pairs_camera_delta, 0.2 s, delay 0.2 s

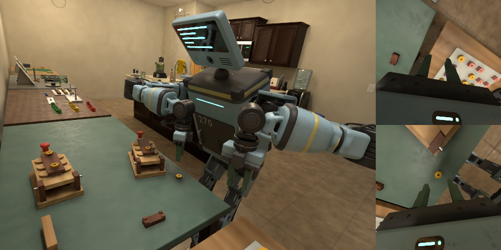R -35 132 869, -10 94 32, 18 -30 94, 45. L 146 176 602, -10 94 32, 82 26 -51, 34. Base. Camera 512, 10 -94 -31

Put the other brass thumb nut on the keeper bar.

R: position x=-1 y=+54 z=+15 rotation rx=-0.1 ry=+0.0 rz=-0.1 | L: position x=-1 y=+0 z=+0 rotation rx=-0.1 ry=+0.2 rz=-0.1 | base forward=+0 left=+0 turn_left=+0.0
